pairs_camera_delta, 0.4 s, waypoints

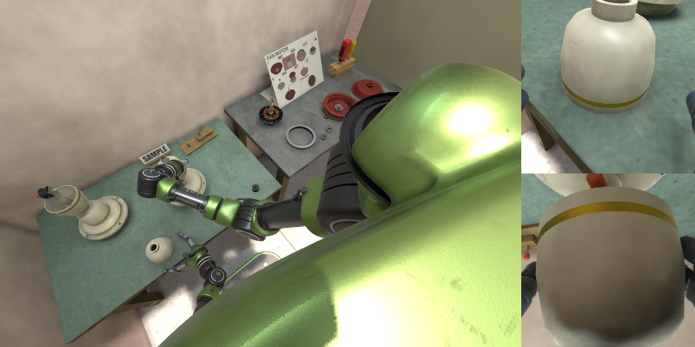R -378 -18 851, -39 -4 92, -78 55 -31, 99, tips 0 -58 146, 12 59 147, -12 57 147. L -368 337 848, -94 -2 33, 18 -86 47, 126, tips 0 73 146, 12 -72 147, -12 -72 147. Base. Camera 951, 0 -49 -87

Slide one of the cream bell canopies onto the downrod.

R: position x=+0 y=+39 z=+70 rotation rx=+0.0 ry=+0.0 rz=+0.0 grip=-15 thumb thumb_x=+0 thumb_y=+9 thumb_z=+1 index index_x=+0 index_y=-7 index_z=+1 middle middle_x=+0 middle_y=-9 middle_z=+1 | L: thumb thumb_x=+0 thumb_y=+0 thumb_z=+0 index index_x=+0 index_y=+0 index_z=+0 middle middle_x=+0 middle_y=+0 middle_z=+1 | base forward=+0 left=+0 turn_left=+0.0
